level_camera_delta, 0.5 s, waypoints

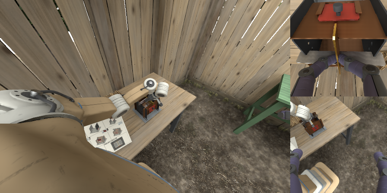R 341 158 101, -9 73 68, 100 8 5, 126, tips 0 -74 146, 0 74 147. L 24 553 504, -29 84 47, -77 9 -63, 0, tips 0 6 145, 0 -8 146. Base. Head 36 46. Camera 712, 0 72 69, 100 0 0

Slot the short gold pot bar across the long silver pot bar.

R500500500 L500468502500500500546t500526500i500476500 B500500500
